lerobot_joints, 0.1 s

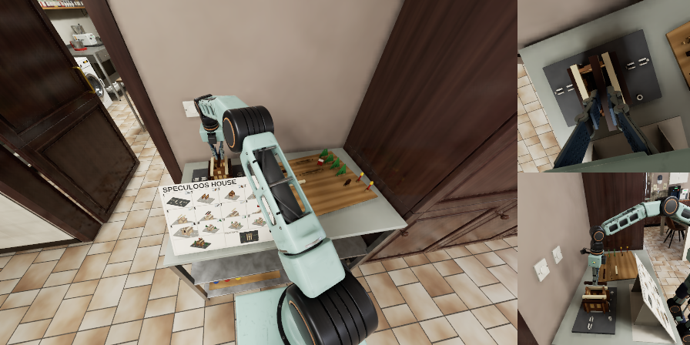R joints -16 57 6 51 -11 64 28, 705 212 197, 17 -2 -99, -7 -100 1, 14. Torso joints 403. Base. Camera 1 123 743, 71 -11 -70, -16 -99 0
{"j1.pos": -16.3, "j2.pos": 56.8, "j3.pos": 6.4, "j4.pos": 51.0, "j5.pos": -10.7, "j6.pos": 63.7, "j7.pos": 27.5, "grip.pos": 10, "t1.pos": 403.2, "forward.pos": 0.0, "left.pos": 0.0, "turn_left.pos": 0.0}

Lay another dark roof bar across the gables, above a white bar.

{"j1.pos": -18.0, "j2.pos": 60.0, "j3.pos": 7.4, "j4.pos": 45.3, "j5.pos": -10.8, "j6.pos": 65.9, "j7.pos": 25.1, "grip.pos": 6, "t1.pos": 403.2, "forward.pos": 0.0, "left.pos": 0.1, "turn_left.pos": 0.0}
